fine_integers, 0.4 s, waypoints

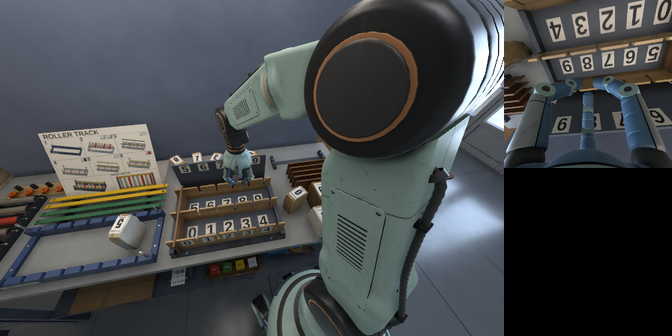R 398 14 1042, -2 0 -100, 86 51 -2, 19, tips 0 -18 147, 15 9 147, -15 9 147. Base. Head -30 47. Camera 41 170 1528, 58 -34 -74, -51 -86 0
39827,1352,104205,-15465,-27188,151,1859,0,-1765,14660,1487,878,14660,-1450,882,14659,0,0,0,-5312,8279

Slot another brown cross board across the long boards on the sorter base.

40189,-13706,104242,-20225,-23520,261,1890,0,-1696,14670,1522,886,14674,-1481,890,14670,-10,9,-1,-5311,8262
